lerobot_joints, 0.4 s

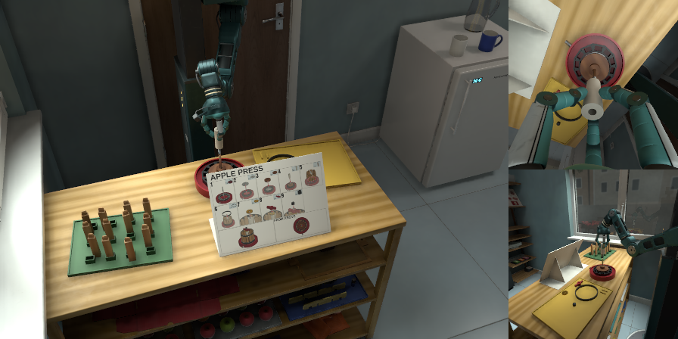R joints 116 52 91 18 -104 165, -130 -504 241, 1 -2 -100, 1 100 -2, 21, tips 0 -19 152, 16 9 151, -17 10 152. Torso joints 631. Base. Camera -449 -1948 1344, 23 72 -65, 95 -31 -1
{"j1.pos": 116.4, "j2.pos": 52.0, "j3.pos": 90.6, "j4.pos": 17.6, "j5.pos": -103.7, "j6.pos": 165.0, "grip.pos": 15, "thumb_x.pos": 0.0, "thumb_y.pos": -18.7, "thumb_z.pos": 151.5, "index_x.pos": 16.1, "index_y.pos": 9.3, "index_z.pos": 151.3, "middle_x.pos": -17.1, "middle_y.pos": 9.9, "middle_z.pos": 151.6, "t1.pos": 631.4, "forward.pos": 0.0, "left.pos": 0.0, "turn_left.pos": 0.0}

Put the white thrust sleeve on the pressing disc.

{"j1.pos": 116.4, "j2.pos": 44.9, "j3.pos": 89.8, "j4.pos": 17.2, "j5.pos": -96.1, "j6.pos": 162.6, "grip.pos": 5, "thumb_x.pos": 0.0, "thumb_y.pos": -7.3, "thumb_z.pos": 146.1, "index_x.pos": 0.1, "index_y.pos": 3.8, "index_z.pos": 143.8, "middle_x.pos": 0.4, "middle_y.pos": 0.4, "middle_z.pos": 142.1, "t1.pos": 631.4, "forward.pos": -0.2, "left.pos": 0.0, "turn_left.pos": 0.0}
